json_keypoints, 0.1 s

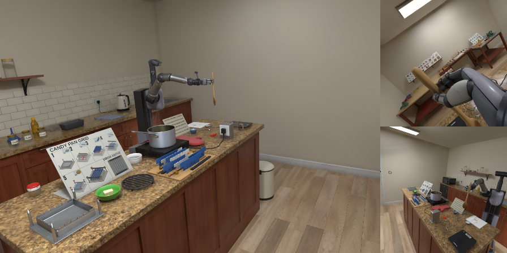R 730 -279 443, 86 50 -5, 50 -86 -4, 10, tips 12 24 105, 22 46 105, 5 47 105, -9 37 46. Base. Camera 1156 -2600 657, -27 93 -26, 96 26 -8
{"arm": {"points": [627.0, -339.4, 449.5, 723.0, -266.1, 443.6, 738.0, -291.9, 442.6], "thumb": [12.3, 24.0, 104.8], "index": [21.5, 45.7, 105.0], "middle": [4.9, 47.2, 105.2], "ring": [-8.5, 36.7, 46.5]}, "base": [0.0, 0.0, 0.000]}

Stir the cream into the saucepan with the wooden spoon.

{"arm": {"points": [627.1, -340.2, 449.2, 725.6, -271.1, 443.2, 735.6, -288.4, 442.5], "thumb": [16.3, 52.0, 93.8], "index": [16.5, 30.7, 98.0], "middle": [4.1, 34.8, 99.1], "ring": [-8.5, 36.7, 46.4]}, "base": [-0.1, 0.2, 0.000]}
